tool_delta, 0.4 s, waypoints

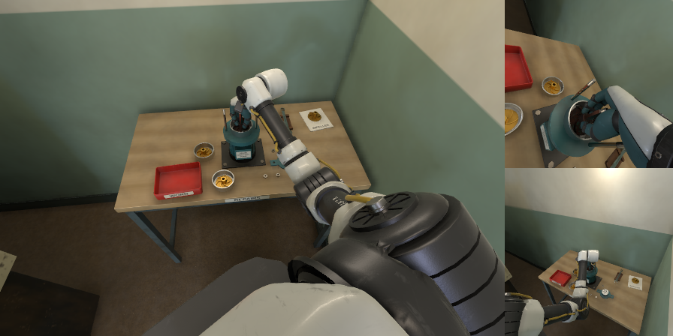R -36 567 606, 0 100 0, -72 0 70, 10, tips 15 34 124, 24 61 125, 6 57 124, -10 40 59, -21 40 54. Base. Head -36 54. Camera 732, 0 81 59, 100 0 0

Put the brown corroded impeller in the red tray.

R500501462500500500490t502520493i498488496m500494497r499502497l500501498 B500500500
